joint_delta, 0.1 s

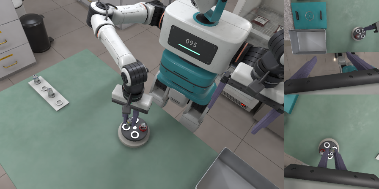R joints 106 14 -99 82 -74 87 -130, 484 -30 138, 0 0 -100, 28 -96 0, 22. L joints 138 51 -101 101 125 -110 53, 372 260 333, 0 0 -100, 0 -100 0, 128. Torso joints 378. Base. Camera 830 198 824, -55 -31 -78, -59 80 10

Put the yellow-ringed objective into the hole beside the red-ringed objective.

R475464520474479507287478 L500500500500501500500500 B500500500
